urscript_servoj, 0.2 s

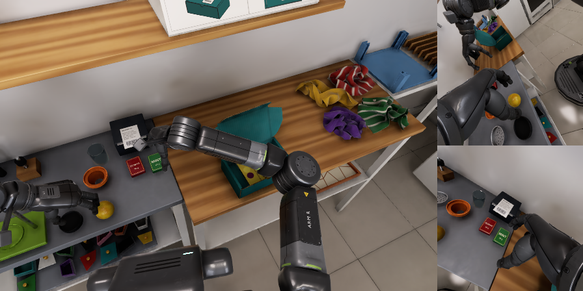R joints 97 20 -71 94 66 -78 59, 545 40 127, -7 21 -98, 95 30 0, 86, tips 15 -4 124, 24 97 125, 6 97 125, -9 40 65, -21 39 60. L joints 90 75 -57 118 118 -80 -27, 379 253 140, 0 -1 -100, -28 96 -1, 65, tips 15 -7 125, 24 -87 125, 6 -87 125, -10 -40 66, -22 -39 60. Torso joints 202. Base. Camera 44 -50 833, 58 -11 -81, -17 -99 1
servoj([1.6889, 0.3488, -1.2344, 1.6410, 1.1531, -1.3684, 1.0334]) # right
rq_move(26) # right
set_thumb([0.015, -0.004, 0.124]) # right
set_index([0.024, 0.097, 0.125]) # right
set_middle([0.006, 0.097, 0.125]) # right
set_ring([-0.009, 0.040, 0.065]) # right
set_little([-0.021, 0.039, 0.060]) # right
servoj([1.5662, 1.3125, -0.9924, 2.0547, 2.0612, -1.4002, -0.4765]) # left
rq_move(81) # left
set_thumb([0.015, -0.007, 0.125]) # left
set_index([0.024, -0.087, 0.125]) # left
set_middle([0.006, -0.087, 0.125]) # left
set_ring([-0.010, -0.040, 0.066]) # left
set_little([-0.022, -0.039, 0.060]) # left
set_torso([0.202])
set_base([0.000, 0.000, 0.0000])

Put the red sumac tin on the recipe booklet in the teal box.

servoj([1.6614, 0.2889, -1.2490, 1.4768, 1.1154, -1.2979, 0.9847]) # right
set_thumb([0.015, -0.003, 0.124]) # right
set_ring([-0.010, 0.040, 0.066]) # right
set_little([-0.021, 0.039, 0.059]) # right
servoj([1.5669, 1.3125, -0.9918, 2.0552, 2.0620, -1.4005, -0.4755]) # left
set_index([0.023, -0.088, 0.125]) # left
set_middle([0.006, -0.088, 0.125]) # left
set_ring([-0.010, -0.040, 0.067]) # left
set_little([-0.021, -0.039, 0.060]) # left
set_base([0.000, 0.000, -0.0001])
